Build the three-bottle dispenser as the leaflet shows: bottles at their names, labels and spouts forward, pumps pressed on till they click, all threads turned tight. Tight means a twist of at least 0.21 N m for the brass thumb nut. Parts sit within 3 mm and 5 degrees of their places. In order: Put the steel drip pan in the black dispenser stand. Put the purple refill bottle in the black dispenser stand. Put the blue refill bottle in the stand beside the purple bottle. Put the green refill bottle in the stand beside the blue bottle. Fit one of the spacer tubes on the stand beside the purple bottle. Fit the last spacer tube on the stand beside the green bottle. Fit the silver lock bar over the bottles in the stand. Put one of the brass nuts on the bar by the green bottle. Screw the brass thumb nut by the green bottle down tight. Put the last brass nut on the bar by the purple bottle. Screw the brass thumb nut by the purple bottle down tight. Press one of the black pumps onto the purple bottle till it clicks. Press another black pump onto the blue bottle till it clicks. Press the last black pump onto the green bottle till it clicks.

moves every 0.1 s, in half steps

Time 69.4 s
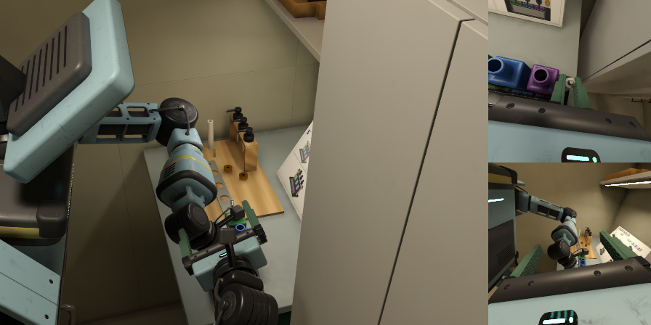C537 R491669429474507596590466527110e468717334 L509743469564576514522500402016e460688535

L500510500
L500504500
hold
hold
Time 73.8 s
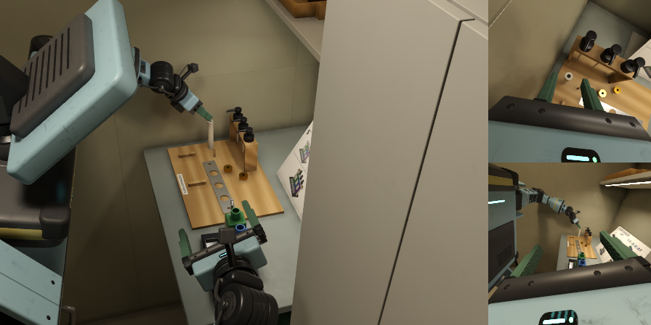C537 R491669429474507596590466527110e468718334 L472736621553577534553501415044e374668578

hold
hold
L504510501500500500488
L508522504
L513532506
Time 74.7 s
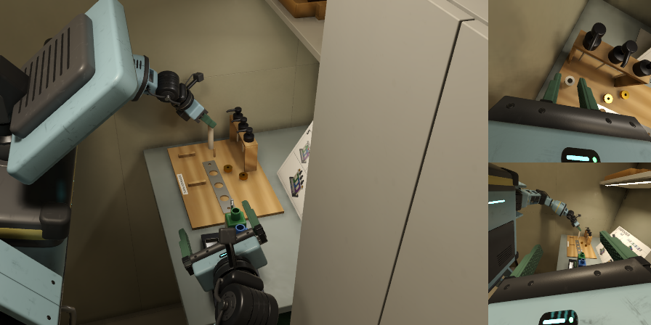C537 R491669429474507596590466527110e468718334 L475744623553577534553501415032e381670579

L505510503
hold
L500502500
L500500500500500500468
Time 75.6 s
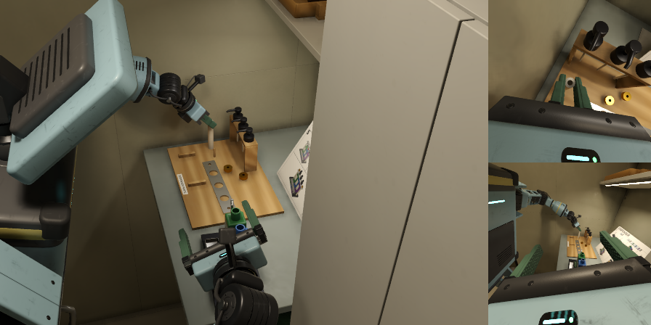C537 R491669429474507596590466527110e468718334 L476746624553577535553501415016e383671579

L500490500
L500480500
L499464498
L501450496
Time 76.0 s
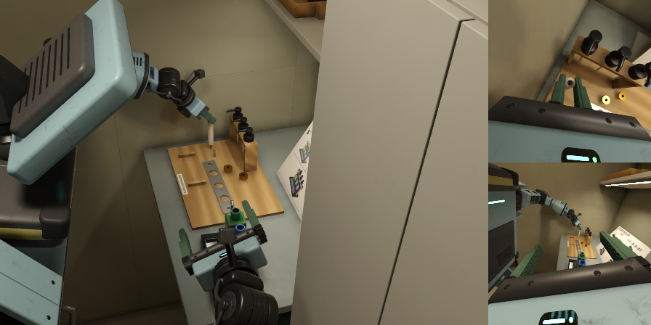C537 R491669429474507596590466527110e468718334 L476740623553577535553501415016e381670579

L503438484
L506434466500504500500
L513432445500506500500
L517434425500508500500
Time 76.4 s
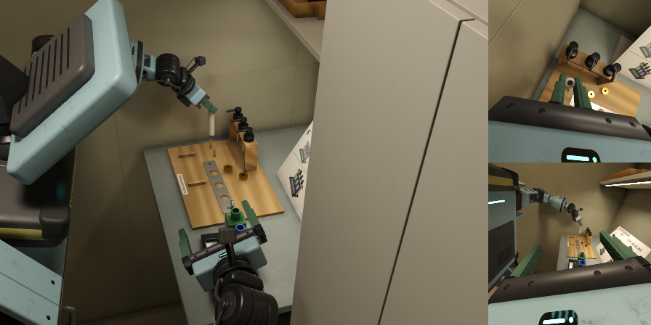C537 R491669429474507596590466527110e468718334 L478726614554577533551501414016e376667578

L520438409500510500500
L520442401500512500500
L522448396500512500500
L524456393500512500500
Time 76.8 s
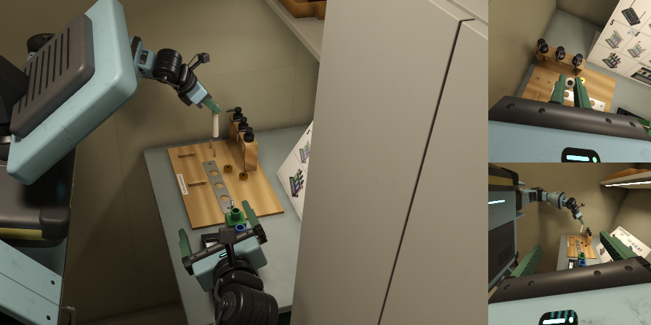C537 R491669429474507596590466527110e468718334 L483713592557577529543501410016e375666578

L524470389498512501500
L525482386500512500500
L524492382500510500500
L524498382500510500500e557502506
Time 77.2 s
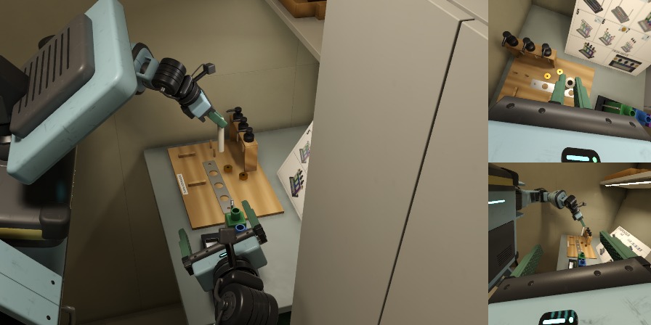C537 R491669429474507596590466527110e468718334 L488710566559577524536501407016e382667579

L525504380498512501500e566498503
L526504382500512500500e576498500
L524514382499512503500e583504498
L524506382498512501500
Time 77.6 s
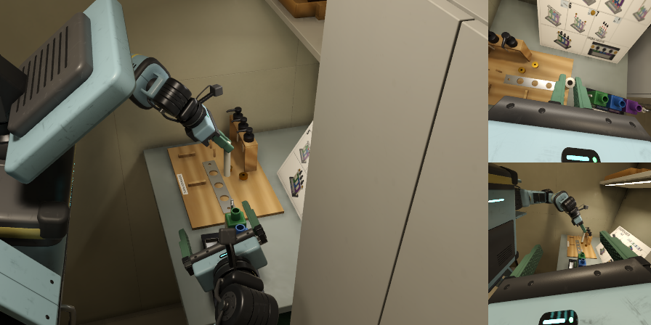C537 R491669429474507596590466527110e468717334 L494711540561577518527501404016e398667579

L522506394500510500500
L517506412500508500500
L513506437500506500500
L508502461500504500500
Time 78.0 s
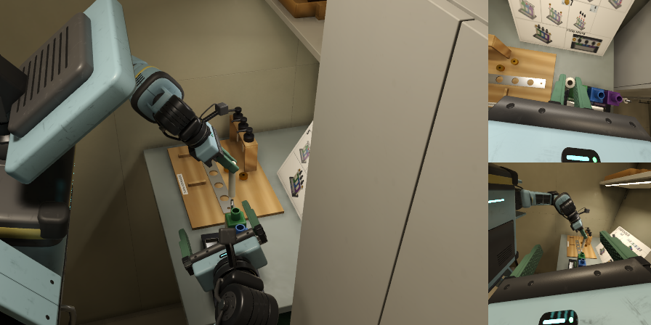C537 R491669429474507596590466527110e468717334 L498713523562577515522501402016e415669575

L503500482
L501500496
hold
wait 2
L500502500
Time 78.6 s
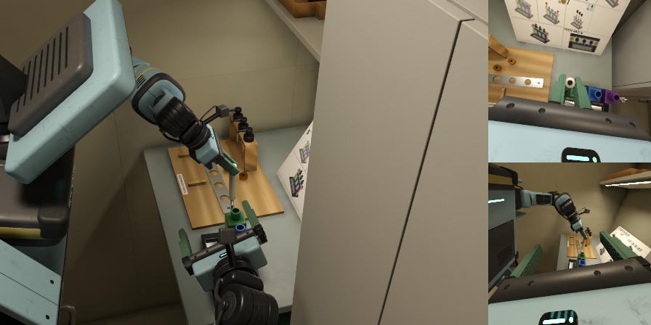C537 R491669429474507596590466527110e468717334 L498712521562577514521501402016e417669575

L500506500
L500508500
L498510501
L498512501
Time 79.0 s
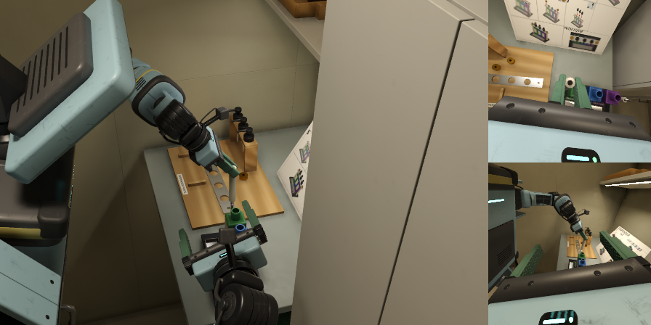C537 R491669429474507596590466527110e468717334 L498714521562577514521501402016e417670575

L500512500
L500510500
L500510500
L500512500
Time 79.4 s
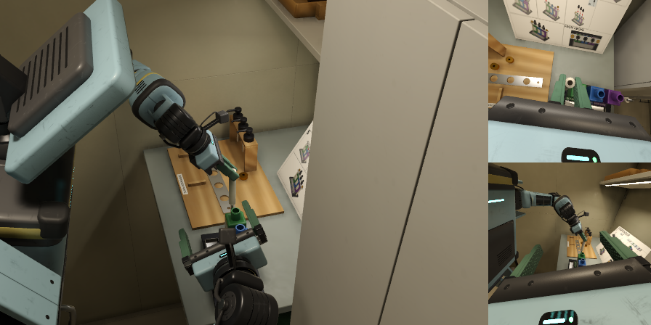C537 R491669429474507596590466527110e468717334 L498717521562577514522501402016e417671574

L500512500
L500512500
L500500500
hold
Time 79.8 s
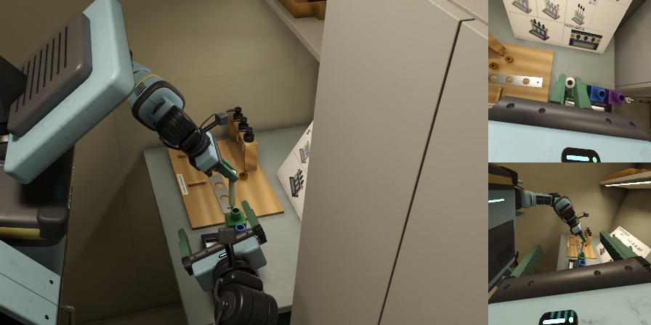C537 R491669429474507596590466527110e468717334 L498718521562577515522501402016e417671574

hold
hold
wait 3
L498502501
hold
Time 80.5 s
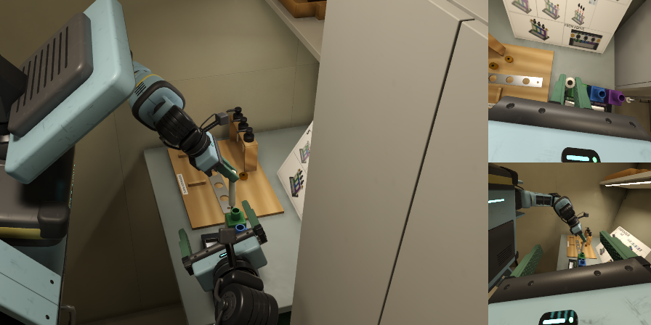C537 R491669429474507596590466527110e468717334 L498718521562577514521501402016e417671575

L499502498
hold
L502502499
hold
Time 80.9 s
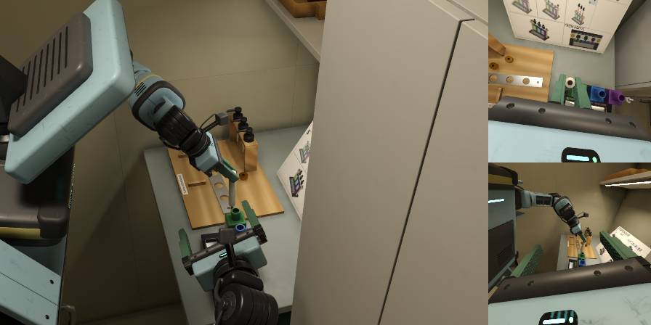C537 R491669429474507596590466527110e468717334 L498718521562577515522501402016e417671574

L502502499
L503502501
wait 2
L501502502
hold
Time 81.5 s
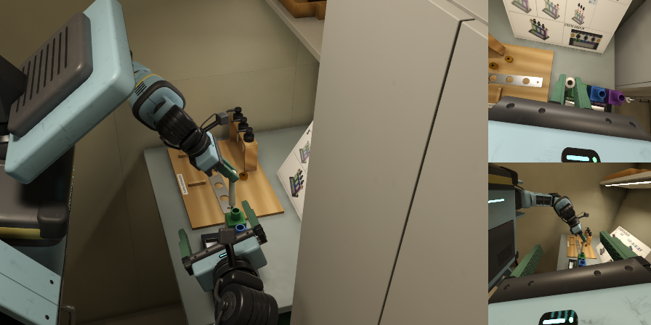C537 R491669429474507596590466527110e468717334 L498718521562577514521501402016e417671574

L499502503
hold
L498502501
hold
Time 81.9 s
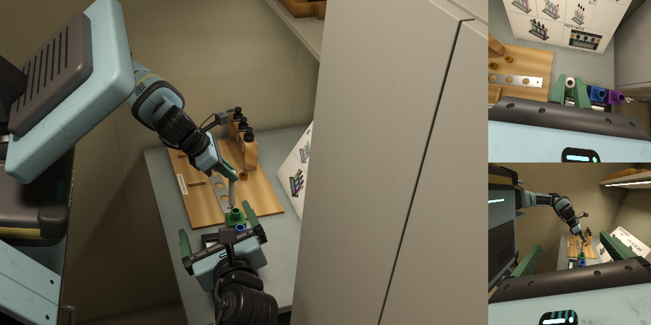C537 R491669429474507596590466527110e468717334 L498718521562577514521501402016e417671575

hold
L499502498
hold
L501502497
hold
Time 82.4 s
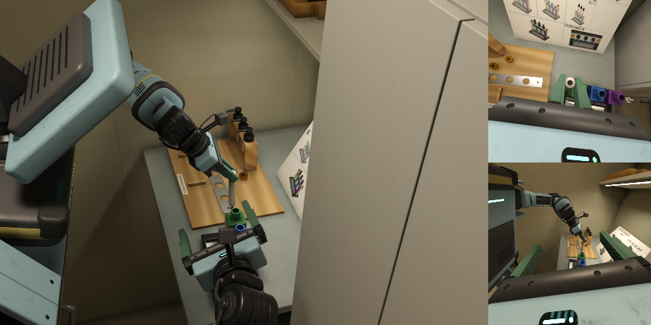C537 R491669429474507596590466527110e468717334 L498718521562577515522501402016e417671574

L504502499
hold
L502504499
L501504502
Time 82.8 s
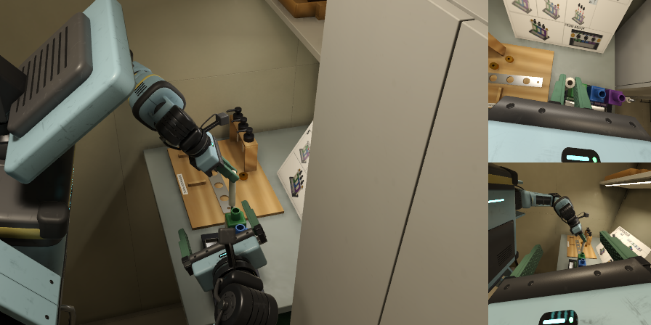C537 R491669429474507596590466527110e468717334 L498718521562577515522501402016e418671574

L501506502
hold
hold
L500502500
L500498500
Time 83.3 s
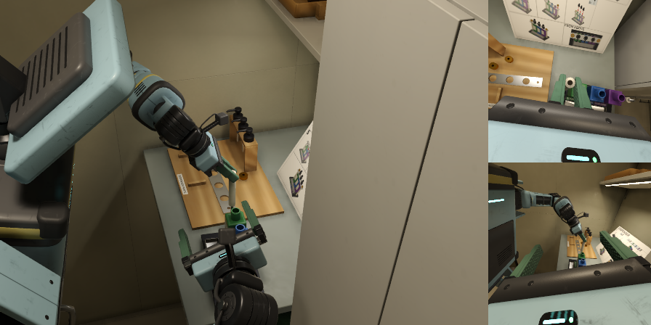C537 R491669429474507596590466527110e468717334 L498718521562577514522501402016e417671575

hold
hold
hold
hold
L500502500
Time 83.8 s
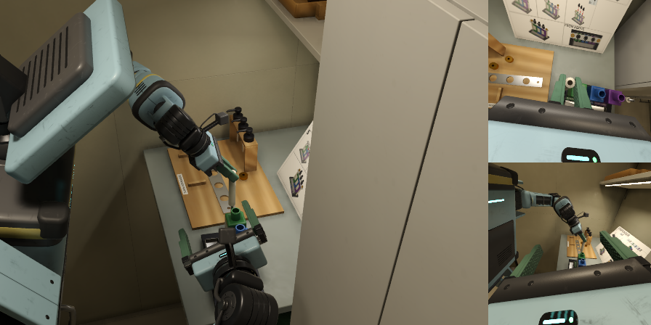C537 R491669429474507596590466527110e468717334 L498718521562577514522501402016e417671575

L500504500
L498506501
L498506501
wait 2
L500502500
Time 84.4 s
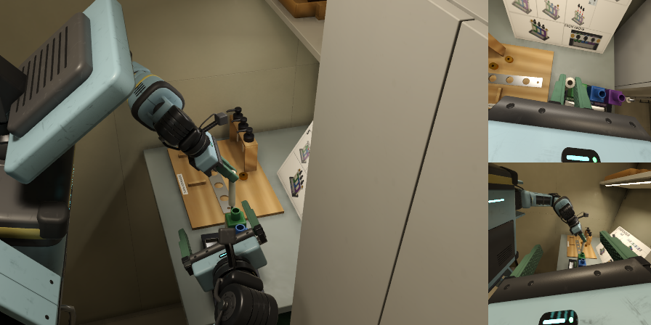C537 R491669429474507596590466527110e468717334 L497718521562577514521501402016e417672575

L500500500
L499498498
hold
L497500499
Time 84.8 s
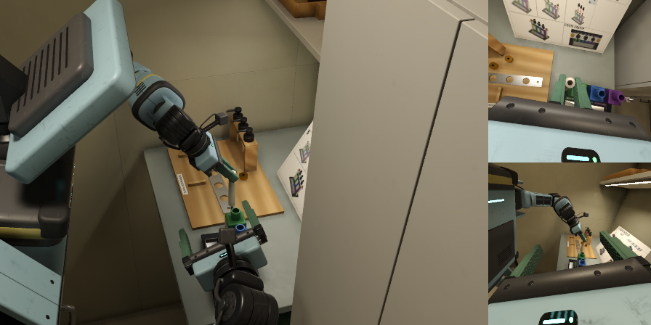C537 R491669429474507596590466527110e468717334 L497718521562577514522501402016e417671574

hold
hold
L500504500
L500506500
L499508498
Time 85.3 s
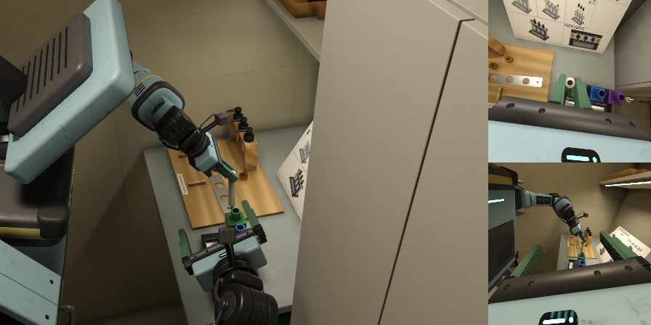C537 R491669429474507596590466527110e468717334 L497718521562577515522501402016e417672574

hold
L500508500
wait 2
L500504500
L500498500
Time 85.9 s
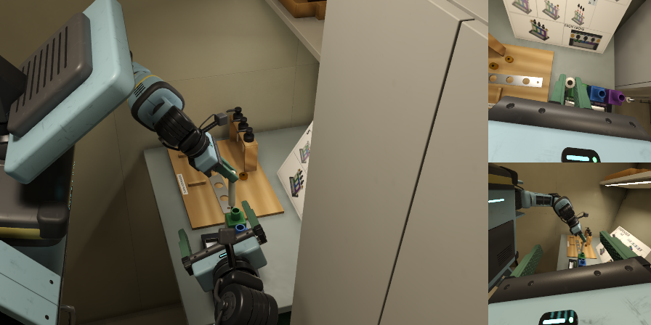C537 R491669429474507596590466527110e468717334 L497718521562577515522501402016e417672574

L499498503
hold
L499500503
hold
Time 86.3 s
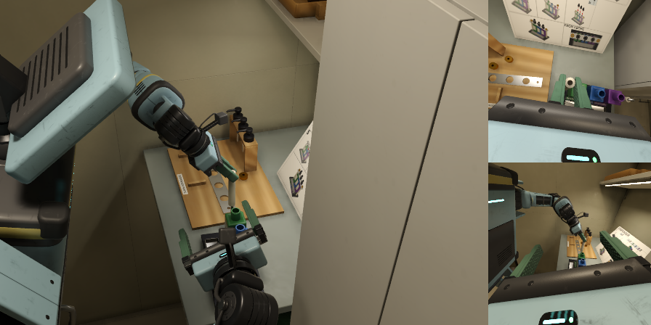C537 R491669429474507596590466527110e468717334 L497718521562577514521501402016e417672575

L501502502501500502500
L501504502
L498506501
L498508501
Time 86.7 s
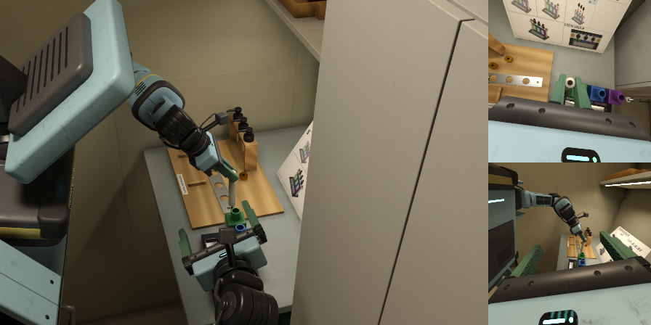C537 R491669429474507596590466527110e468717334 L497718521562577514521501402016e417672575

hold
hold
L500504500
L500500500
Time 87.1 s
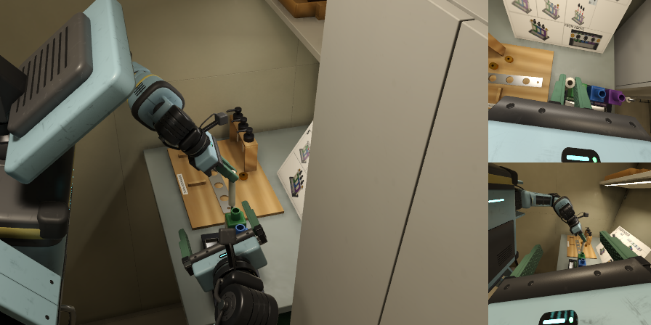C537 R491669429474507596590466527110e468717334 L497718521562577514521501402016e417672575

hold
L502500499
hold
L503500501
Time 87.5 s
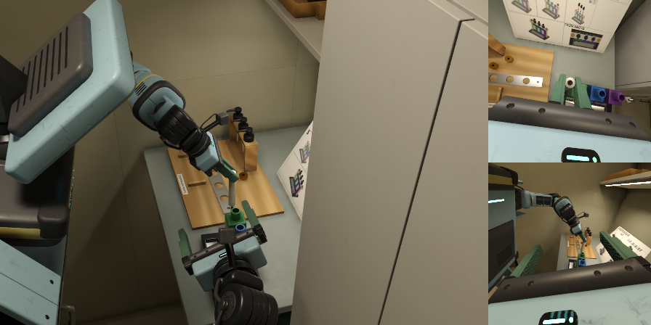C537 R491669429474507596590466527110e468717334 L498718521561578514521501402016e417672574

hold
L500500500
hold
L497502499
hold
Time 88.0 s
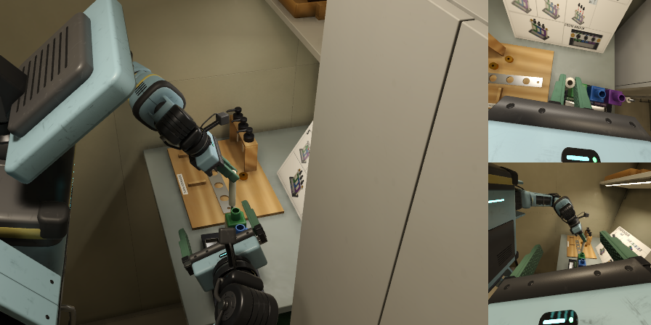C537 R491669429474507596590466527110e468717334 L498718521561578514521501402016e417672574

hold
L498500501
hold
L497500499
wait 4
L500500500
hold
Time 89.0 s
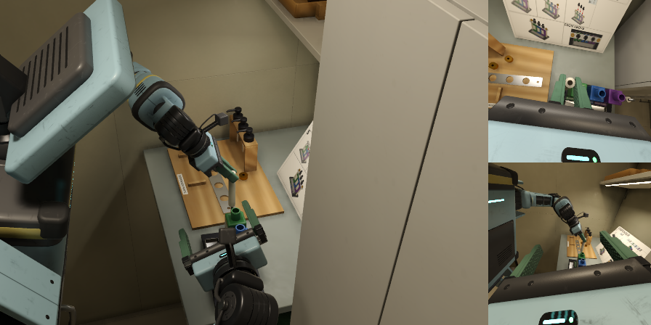C537 R491669429474507596590466527110e468717334 L497718521562577514521501402016e417672574

L503500501
hold
hold
L502500499
hold
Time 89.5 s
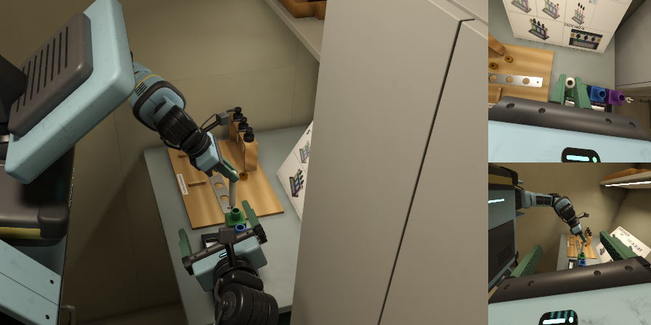C537 R491669429474507596590466527110e468717334 L498718521561578514521501402016e417672574

hold
L498502501
hold
L498502501
L498502501
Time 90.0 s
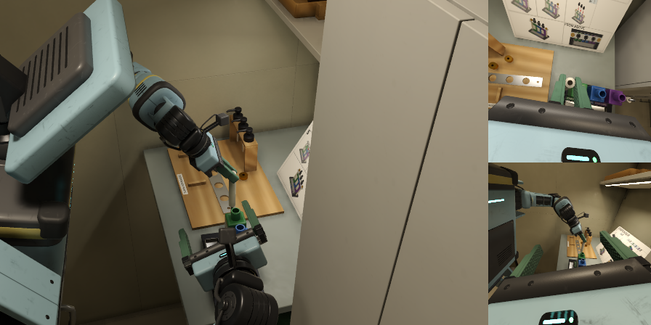C537 R491669429474507596590466527110e468717334 L498718521561578514521501402016e417672574

L500504500
L500502500
hold
hold
